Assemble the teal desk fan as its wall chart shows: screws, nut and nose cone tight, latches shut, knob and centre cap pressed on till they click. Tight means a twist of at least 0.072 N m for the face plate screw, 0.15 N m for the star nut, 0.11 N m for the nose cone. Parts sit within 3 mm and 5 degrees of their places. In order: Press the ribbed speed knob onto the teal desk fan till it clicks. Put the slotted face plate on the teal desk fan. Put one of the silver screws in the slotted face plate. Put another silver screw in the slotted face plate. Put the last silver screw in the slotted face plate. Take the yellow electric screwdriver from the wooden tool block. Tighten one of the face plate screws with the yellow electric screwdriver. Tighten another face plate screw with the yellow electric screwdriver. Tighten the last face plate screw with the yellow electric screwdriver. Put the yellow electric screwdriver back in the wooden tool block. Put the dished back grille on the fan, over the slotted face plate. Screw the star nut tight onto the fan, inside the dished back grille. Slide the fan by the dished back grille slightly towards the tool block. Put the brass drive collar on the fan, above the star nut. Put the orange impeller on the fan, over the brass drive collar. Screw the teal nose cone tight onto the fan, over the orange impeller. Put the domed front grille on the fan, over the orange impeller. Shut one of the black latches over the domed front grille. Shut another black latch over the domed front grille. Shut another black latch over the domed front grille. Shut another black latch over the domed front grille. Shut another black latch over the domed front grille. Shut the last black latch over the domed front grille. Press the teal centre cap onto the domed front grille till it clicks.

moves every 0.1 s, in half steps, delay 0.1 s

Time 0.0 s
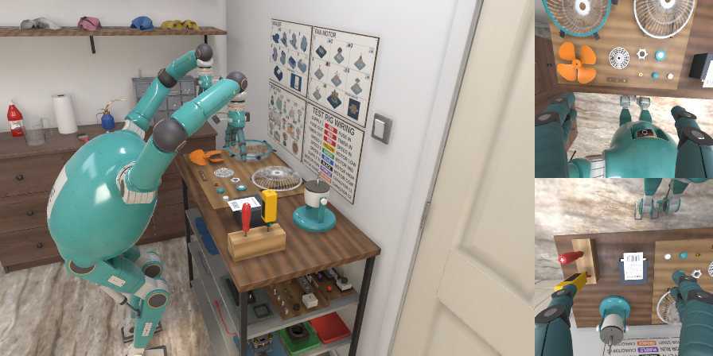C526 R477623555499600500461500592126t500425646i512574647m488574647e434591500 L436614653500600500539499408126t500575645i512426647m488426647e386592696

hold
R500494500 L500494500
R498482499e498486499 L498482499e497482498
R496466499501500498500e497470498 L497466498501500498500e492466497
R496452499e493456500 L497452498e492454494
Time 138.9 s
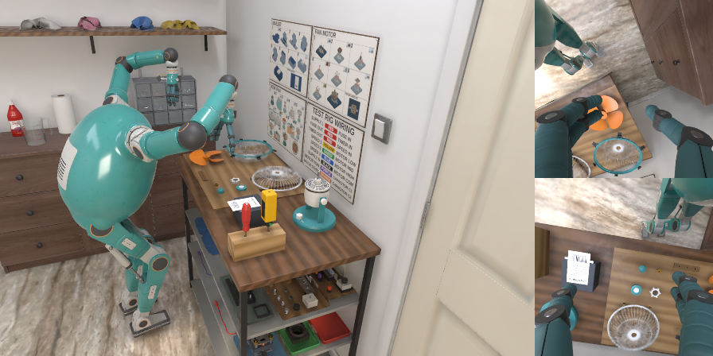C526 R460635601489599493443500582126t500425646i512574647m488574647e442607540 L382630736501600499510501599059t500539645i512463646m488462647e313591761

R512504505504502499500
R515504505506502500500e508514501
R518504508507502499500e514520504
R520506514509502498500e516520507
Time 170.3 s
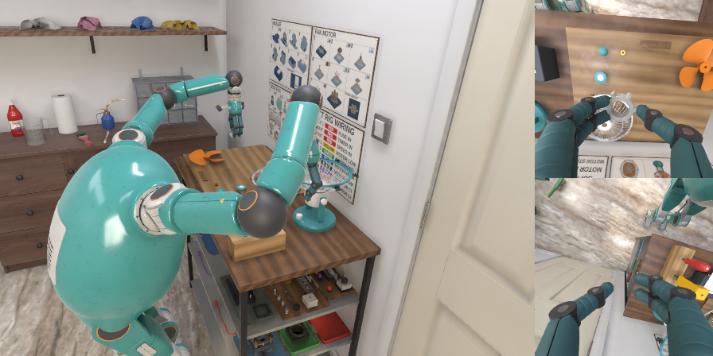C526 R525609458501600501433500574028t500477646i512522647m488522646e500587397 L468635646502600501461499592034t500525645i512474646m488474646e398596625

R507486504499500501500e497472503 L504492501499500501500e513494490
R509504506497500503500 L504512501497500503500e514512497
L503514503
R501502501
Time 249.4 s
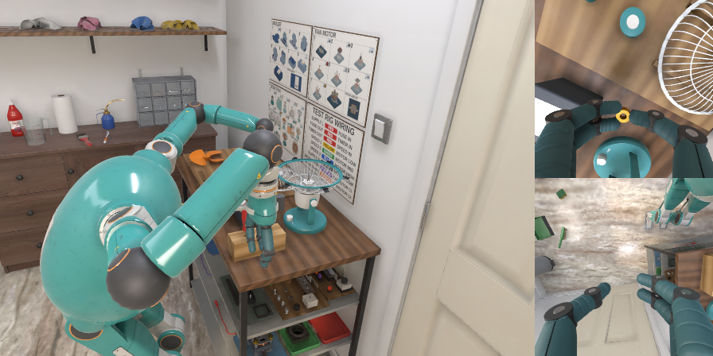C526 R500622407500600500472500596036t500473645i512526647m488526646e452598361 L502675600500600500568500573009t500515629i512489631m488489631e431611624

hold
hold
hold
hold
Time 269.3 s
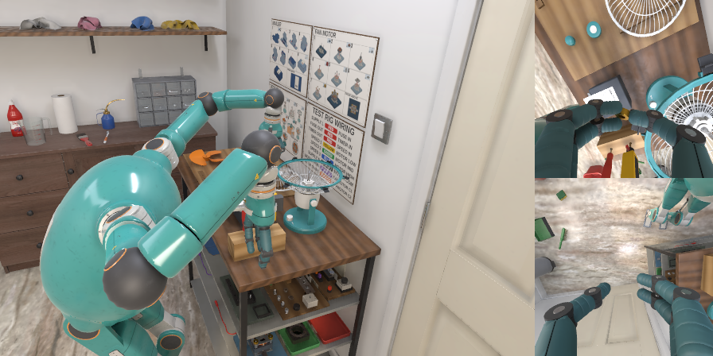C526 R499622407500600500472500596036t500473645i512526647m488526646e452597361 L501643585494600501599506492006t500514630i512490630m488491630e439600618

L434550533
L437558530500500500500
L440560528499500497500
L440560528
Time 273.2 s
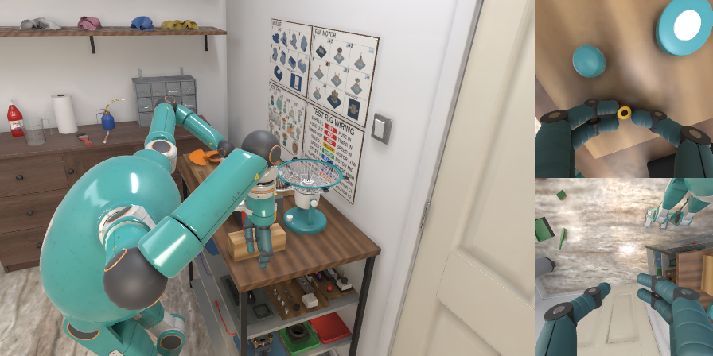C526 R499622407500600500472500596036t500473645i512526647m488526646e452598361 L463700603500600501600500492022t500521629i512482630m488483630e400607624

Lm500496501
hold
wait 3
L500498500
L500494500
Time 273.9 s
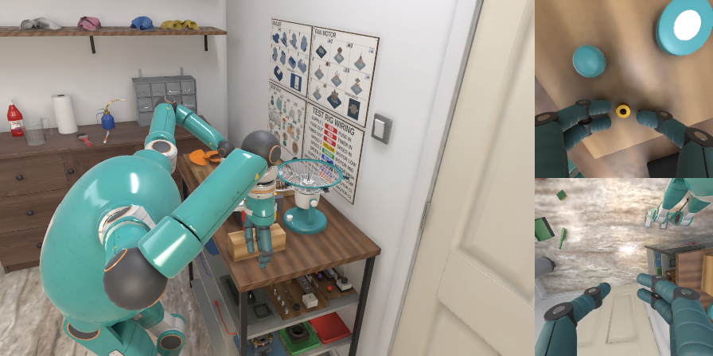C526 R499622407500600500472500596036t500473645i512526647m488526646e452598361 L463700603500600501600500492030t500524629i512477630m488477631e400607624

L500488500
L500482500
L500486500
hold
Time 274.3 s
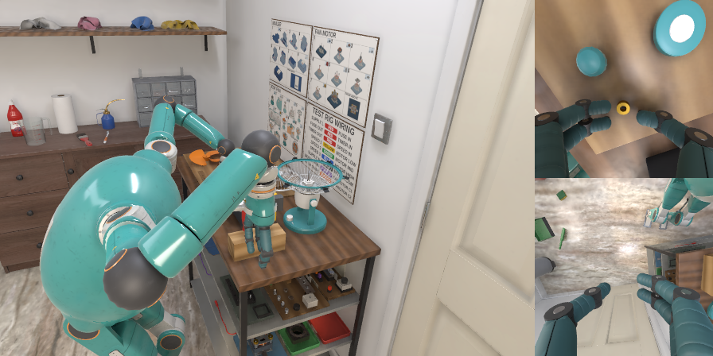C526 R499622407500600500472500596036t500473645i512526647m488526646e452598361 L463697603500600501600500492030t500524629i512477630m488477631e399607624

hold
hold
L500514504
L502526507497500501500
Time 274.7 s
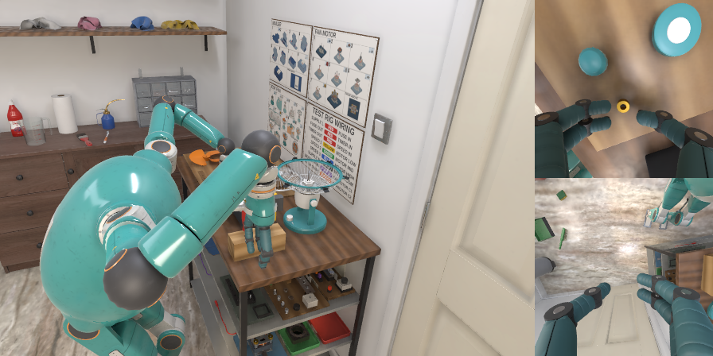C526 R499622407500600500472500596036t500473645i512526647m488526646e452598361 L463698604500600501600500492030t500524629i512477630m488477631e399607624

L502520505
L501508503
hold
hold
L499502497
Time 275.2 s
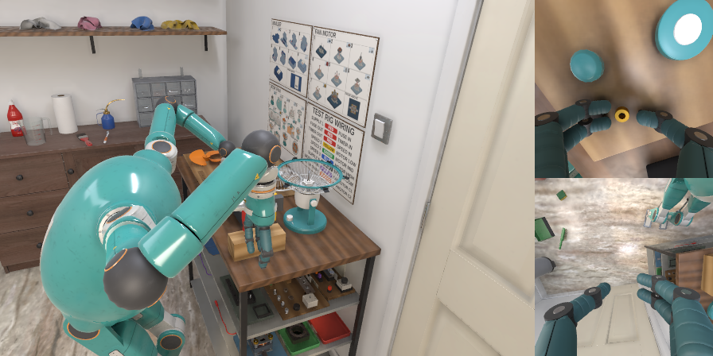C526 R499622407500600500472500596036t500473645i512526647m488526646e452598361 L463701604500600500600500492030t500524629i512477630m488477631e401607624

L499504497
hold
hold
Lt500494500i500505500m500505500
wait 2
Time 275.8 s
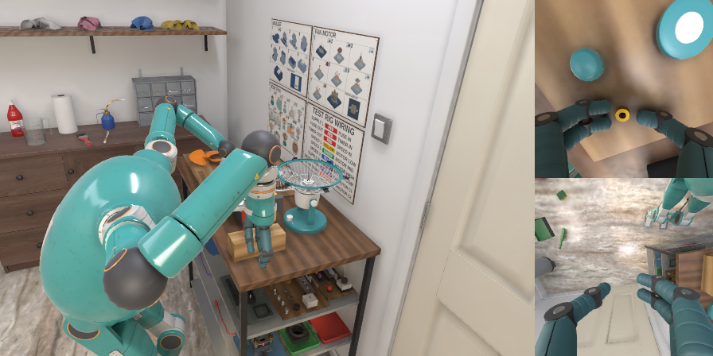C526 R499622407500600500472500596036t500473645i512526647m488526646e452598361 L463701604500600500600500492025t500521629i512479630m488479630e401607624

Lt500497501i500504501m500504501
Li500504501m500504501
Li500504501m500504501
Lt500497500i500505500m500505500
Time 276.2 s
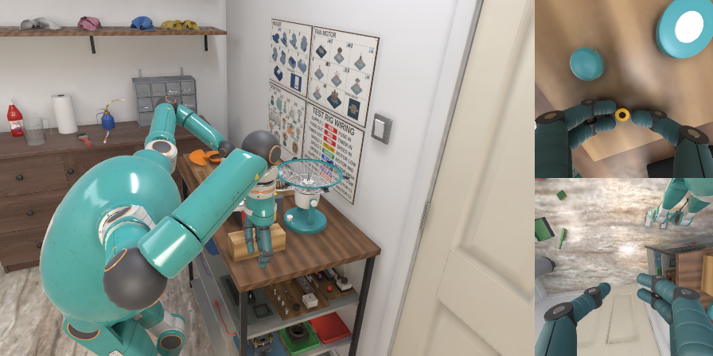C526 R499622407500600500472500596036t500473645i512526647m488526646e452598361 L463701604500600500600500492016t500517629i512484631m488484631e401607624

Lt500497500i500505500m500505500
Lt500496500i500505500m500505500
Lt500496500i500505500m500505500
Lt500501500i500501500m500501500
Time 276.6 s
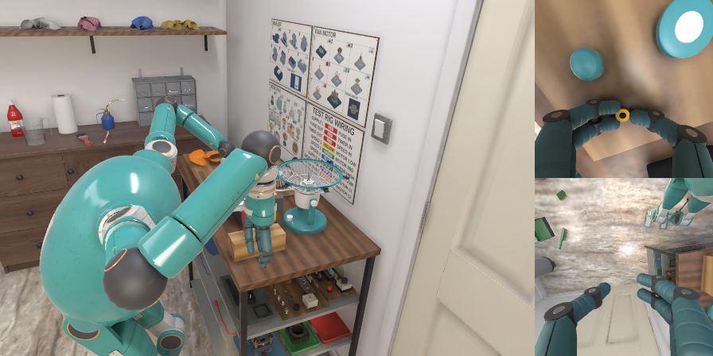C526 R499622407500600500472500596036t500473645i512526647m488526646e452598361 L463701604500600500600500492009t500515630i512488631m488489631e401607624

Lt500499499i500502499m500501499
Lt500497498i500503498m500502498
hold
Lm500503499
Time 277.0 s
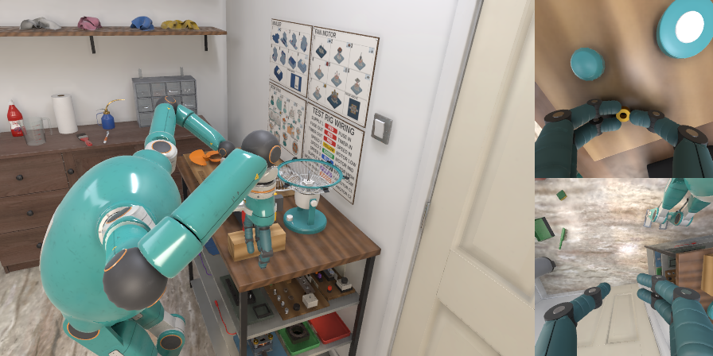C526 R499622407500600500472500596036t500473645i512526647m488526646e452598361 L463701604500600500600500492008t500515629i512489630m488490630e401607624

Li500503499
hold
hold
L502472501
L503440499
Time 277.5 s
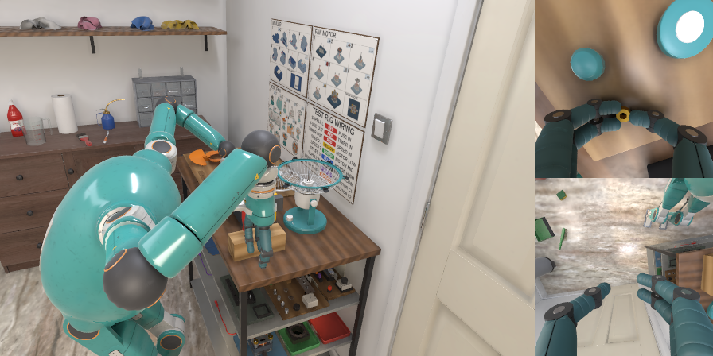C526 R499622407500600500472500596036t500473645i512526647m488526646e452598361 L463701604500600500600500492008t500515629i512489631m488490630e400607624

L510414495
L521404489501500503500
L537402482500500504500
L550408476
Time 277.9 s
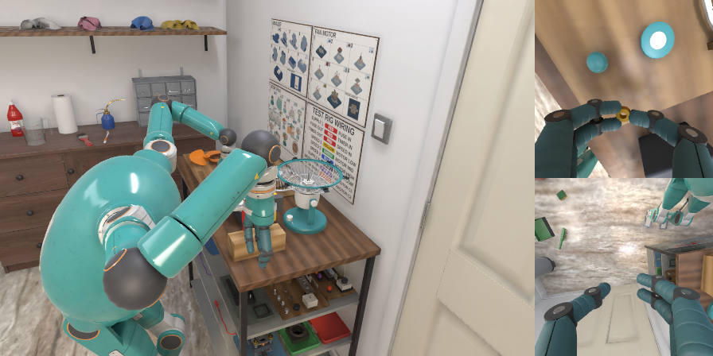C526 R499621407500600500472500596036t500473645i512526647m488526646e452598361 L466682602499600500600501492008t500514629i512489631m488490631e398606624

L561416470500500504500
L569420466
L574424464500500504500
L574424464
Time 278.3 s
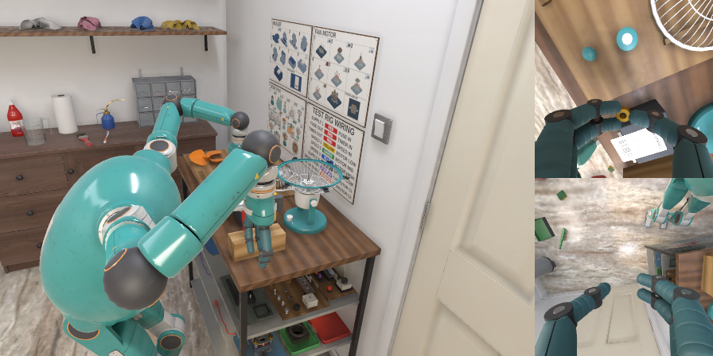C526 R499622407500600500472500596036t500473645i512526647m488526646e452598361 L479663596497600500600503492008t500514629i512489631m488490631e415605625

L572426463e589486485
L572426463501500503500
L576430463501500503500
L581440461500500504500
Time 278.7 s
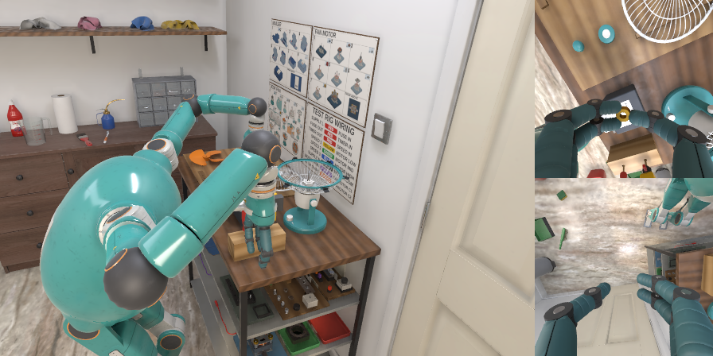C526 R499621407500600500472500596036t500473645i512526647m488526646e452598361 L495647588495600501600505492008t500514629i512489631m488490631e435602620

L589454457
L593470454501500503500
L596486451e593488437
L598498450501500503500e589494429
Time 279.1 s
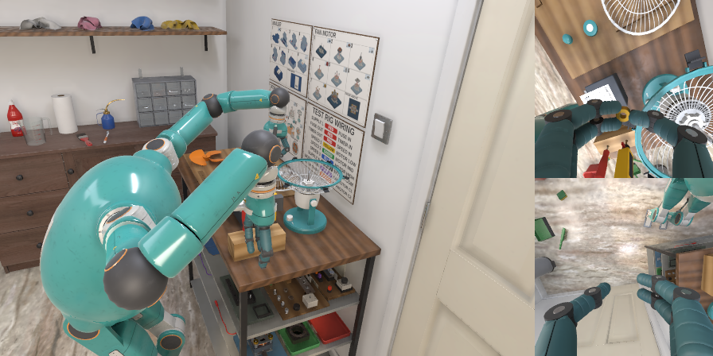C526 R499622407500600500472500596036t500473645i512526647m488526646e452598361 L514638579492600500599508492008t500514629i512489631m488490631e456599608

L597504454e585498423
L592506456502500501500
L579506462502500501500
L566508467
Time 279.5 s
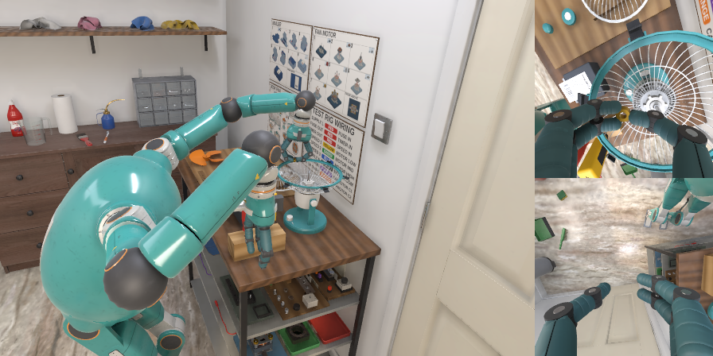C526 R500622407500600500472500596036t500473645i512526647m488526646e453598361 L534639568489599501599511492008t500514629i512489631m488490631e474600591

L549512478
L535516486
L518512492
hold
